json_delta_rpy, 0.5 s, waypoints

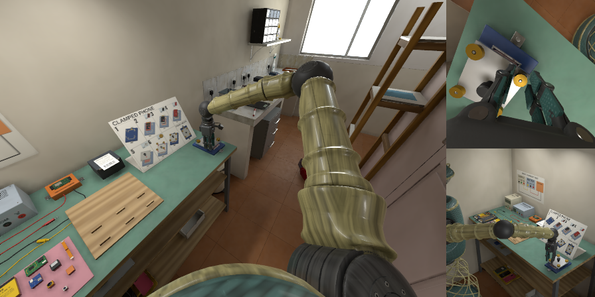R 822 -366 58, 0 0 -100, -67 74 0, 31. Base. Camera 124 -45 635, 67 -40 -62, -51 -86 0

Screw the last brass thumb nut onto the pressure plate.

{"arm": {"position": {"x": -0.1, "y": -0.8, "z": -0.9}, "rotation": {"roll": 0.0, "pitch": 0.1, "yaw": 18.8}}, "base": {"forward": 0.1, "left": 0.0, "turn_left": 0.0}}
